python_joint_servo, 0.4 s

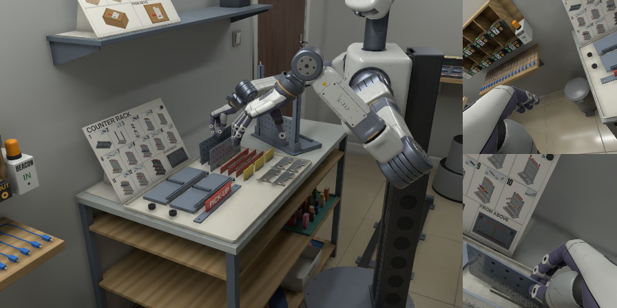R joints 61 42 -71 101 35 -71 85, 625 -163 118, 9 25 -96, 94 -34 0, 0, tips 16 42 124, 23 55 125, 8 53 125, -10 42 57, -22 42 51. L joints -35 73 79 111 87 -97 5, 363 532 383, 0 0 -100, -100 0 0, 96, tips 15 12 123, 21 -106 124, 4 -106 125, -13 -107 122, -28 -104 102. Torso joints 721. Base. Camera 252 1544 791, 17 -90 -40, -98 -17 -2
right.servo_j([1.058, 0.737, -1.240, 1.760, 0.613, -1.231, 1.480])
right.gripper.move(0.000)
right.move_thumb(0.016, 0.042, 0.124)
right.move_index(0.023, 0.055, 0.125)
right.move_middle(0.008, 0.053, 0.125)
right.move_ring(-0.010, 0.042, 0.057)
right.move_little(-0.022, 0.042, 0.051)
left.servo_j([-0.610, 1.281, 1.371, 1.945, 1.526, -1.698, 0.090])
left.gripper.move(0.096)
left.move_thumb(0.015, 0.012, 0.123)
left.move_index(0.021, -0.106, 0.124)
left.move_middle(0.004, -0.106, 0.125)
left.move_ring(-0.013, -0.107, 0.122)
left.move_little(-0.028, -0.104, 0.102)
torso.move(0.721)
base.move(0.000, 0.000, 0.000)

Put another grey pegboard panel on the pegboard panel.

right.servo_j([1.116, 0.750, -1.242, 1.787, 0.666, -1.270, 1.474])
right.move_thumb(0.019, 0.068, 0.111)
right.move_index(0.021, 0.041, 0.119)
right.move_middle(0.005, 0.040, 0.118)
right.move_ring(-0.010, 0.042, 0.056)
right.move_little(-0.021, 0.041, 0.052)
left.servo_j([-0.609, 1.283, 1.373, 1.944, 1.527, -1.700, 0.091])
torso.move(0.720)
